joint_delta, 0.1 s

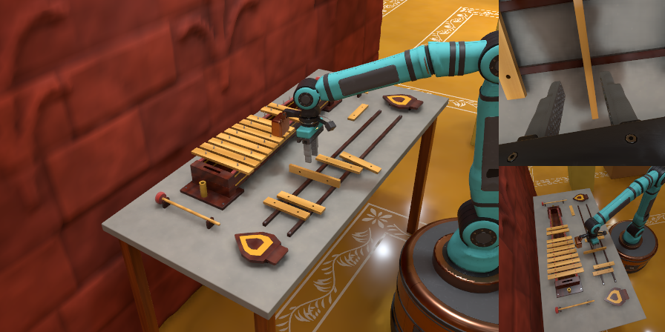R joints 9 1 109 3 73 15, 631 -75 858, -6 7 -100, 42 91 3, 40. Base. Camera 643 1367 1800, 11 -82 -56, -99 -10 -5

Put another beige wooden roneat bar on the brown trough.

R490500532517486476500 B500500500
